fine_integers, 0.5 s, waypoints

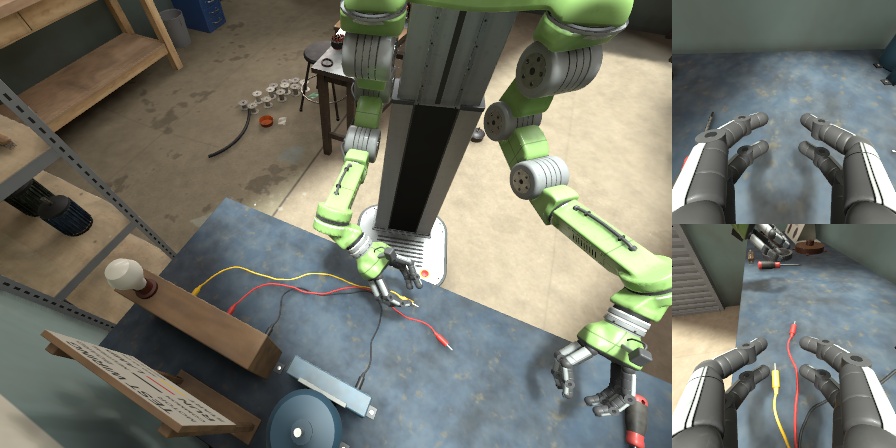R 509 -27 890, 36 78 -52, 91 -41 1, 35, tips 18 -26 147, 18 25 147, -18 26 146, -18 -25 147. L 658 309 909, 76 -29 -58, -36 -93 0, 35, tips 18 26 147, 18 -26 147, -18 -26 146, -18 26 146. Base. Camera 793 -118 1594, -53 -14 -84, -20 98 -3
50870,-2673,89026,-19754,-12794,-11226,3506,1837,-2563,14653,1842,2542,14681,-1842,2589,14648,-1842,-2544,14668,65834,30894,90902,26039,-4809,13496,3525,1833,2560,14686,1842,-2566,14658,-1842,-2593,14639,-1842,2593,14649,0,0,0

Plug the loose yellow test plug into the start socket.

49169,-2815,86400,-19064,-13518,-10697,3499,1838,-2567,14652,1842,2550,14676,-1842,2618,14701,-1842,-2608,14722,65834,30913,90896,26041,-4806,13492,3549,1833,2566,14685,1842,-2593,14650,-1842,-2604,14635,-1842,2633,14671,6,-1,1
